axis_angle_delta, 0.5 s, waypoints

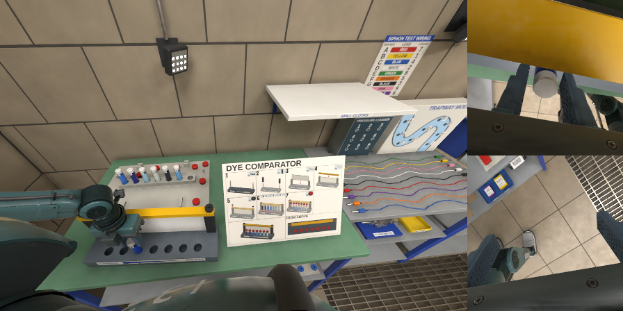R 201 -368 864, 33 1 -94, -2 -100 -1, 110. L 251 381 900, 0 0 -100, 30 -96 0, 36. Base. Head 15 40. Camera 111 22 1438, 74 20 -64, 26 -97 0

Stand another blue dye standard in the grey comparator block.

right position: 0.0 0.0 0.0; rotation: -0.13 0.20 0.97 0.5
left position: 1.9 -0.3 7.9; rotation: 0.43 0.23 0.87 0.9
base: 0.0 0.0 0.0
